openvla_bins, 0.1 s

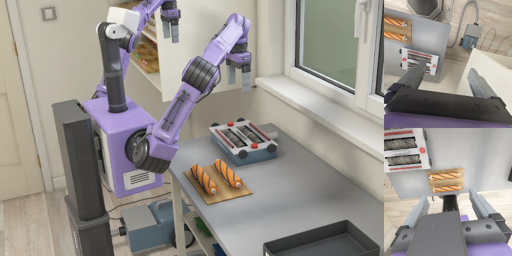R 167 -155 1773, 6 92 40, 41 34 -85, 94. L -89 -384 2104, 6 92 40, -38 -35 86, 94. Base. Camera 964, -6 -92 -40

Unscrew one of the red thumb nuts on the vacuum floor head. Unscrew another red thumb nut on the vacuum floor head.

133 138 142 129 144 135 255 138 140 134 130 161 142 255 128 128 128
